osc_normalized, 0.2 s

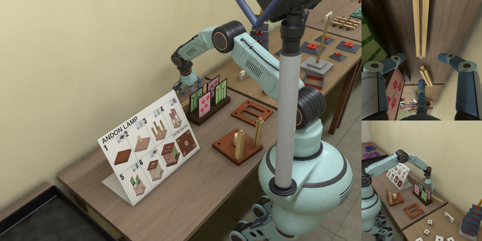R 598 -160 61, -2 -29 -96, 83 -54 14, 78, tips 0 -47 147, 41 23 147, -40 23 147. Base. Camera -362 987 1104, 52 -57 -63, -75 -66 -2

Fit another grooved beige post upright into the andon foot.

[-0.003, 0.004, -0.024, -0.011, -0.008, -0.013, 0.12, 0.000, 0.077, 0.000, -0.062, -0.037, 0.000, 0.064, -0.039, 0.000, 0.000, 0.000, 0.000]
